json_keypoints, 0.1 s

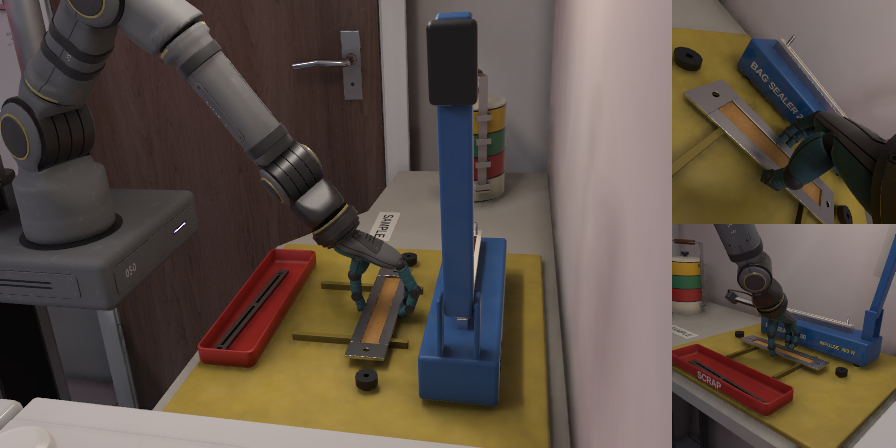R 542 -31 31, 0 0 -100, 100 1 0, 43, tips 13 11 104, 18 67 105, 3 68 105. Base. Camera 716 -824 491, -26 89 -39, 97 25 -7
{"arm": {"points": [542.0, -30.5, 150.6, 510.1, -30.8, 30.7, 573.3, -30.2, 30.5], "thumb": [12.6, 11.4, 104.2], "index": [17.8, 66.8, 105.1], "middle": [3.3, 67.6, 104.9]}, "base": [0.0, 0.0, 0.000]}

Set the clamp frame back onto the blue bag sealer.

{"arm": {"points": [542.0, -30.8, 154.6, 517.7, -31.1, 34.7, 565.9, -30.6, 34.6], "thumb": [14.4, 32.8, 100.2], "index": [17.0, 52.8, 103.1], "middle": [3.2, 59.6, 104.0]}, "base": [0.0, 0.1, 0.000]}
